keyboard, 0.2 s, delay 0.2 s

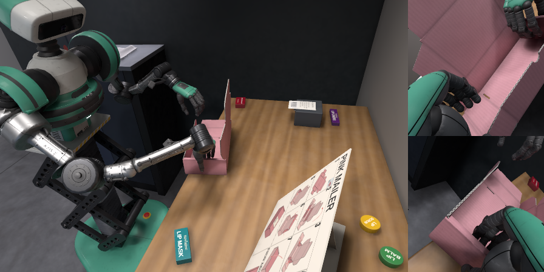R -65 600 697, -1 100 3, -4 -3 100, 31, tips 15 23 124, 21 70 126, 4 70 125, -12 70 122, -27 72 109. L -103 535 965, 18 98 -10, -81 20 56, 47, tips 15 -16 124, 21 -77 125, 4 -78 125, -13 -78 122, -27 -80 109. Base. Camera 649, -5 57 82, 100 9 0

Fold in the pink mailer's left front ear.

R> r20 w1 e4 x1
